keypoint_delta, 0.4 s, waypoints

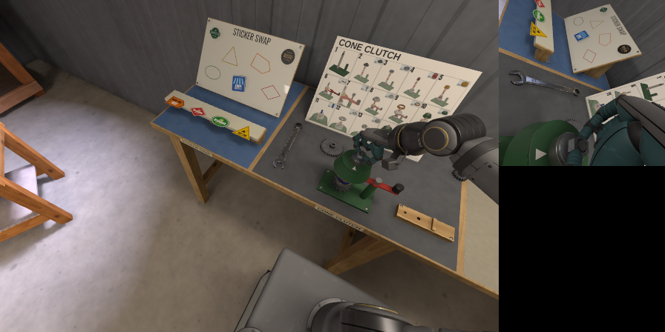R 292 467 343, 1 100 0, -32 1 95, 7, tips 15 25 90, 15 52 92, 5 37 54. Base. Camera 1460, 0 83 55, 100 0 0

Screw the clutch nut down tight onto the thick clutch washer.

R500502499477500511520500491t500507497i502491495m500501499 B500500500
